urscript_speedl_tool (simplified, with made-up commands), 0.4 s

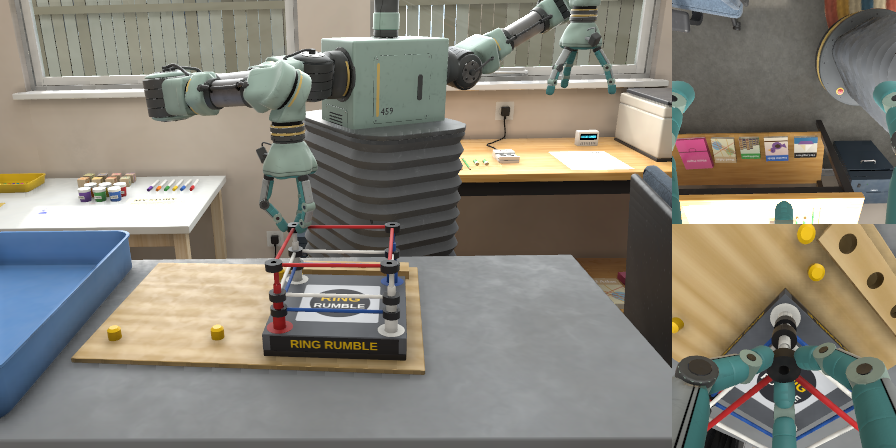R -84 368 1020, 2 100 -6, 99 -1 15, 20, tips 0 -18 146, 15 9 146, -16 9 146. L 576 200 1487, 0 100 0, -89 -1 -47, 142, tips 0 82 147, 71 -41 147, -71 -41 147. Base. Camera 528, -1 34 94, 100 2 0

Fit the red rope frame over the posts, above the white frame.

right: speedl(in_tool([0.000, 0.000, 0.007, 0.01, 0.02, 0.00]), a=5)
right: rq_move(246)
right: set_thumb([0.000, 0.000, 0.000])
right: set_index([0.000, 0.000, 0.000])
right: set_middle([0.000, 0.000, 0.000])
left: speedl(in_tool([0.000, 0.000, 0.000, 0.00, 0.00, 0.00]), a=5)
left: rq_move(0)
left: set_thumb([0.000, 0.000, 0.000])
left: set_index([0.000, 0.000, 0.000])
left: set_middle([0.000, 0.000, 0.000])
set_base([0.000, 0.000, 0.000])
